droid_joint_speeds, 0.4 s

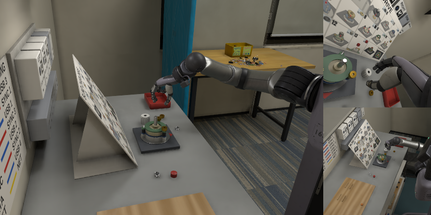R joints 129 117 70 123 -135 -89 55, 345 -503 125, 7 -10 -99, 57 -82 12, 31, tips 13 18 105, 20 61 106, 5 61 106, -8 34 55. Torso joints 662. Base. Camera 872 263 546, -51 -74 -43, -83 56 4

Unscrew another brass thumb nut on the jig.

[-0.05, -0.63, -0.36, -0.21, 0.05, -0.60, 1.30, 0.62, 0.000, 0.000, 0.000, 0.000, 0.000, 0.000, 0.000, 0.000, 0.000, 0.000, 0.000, 0.000, -0.001, 0.000, 0.000, 0.000]
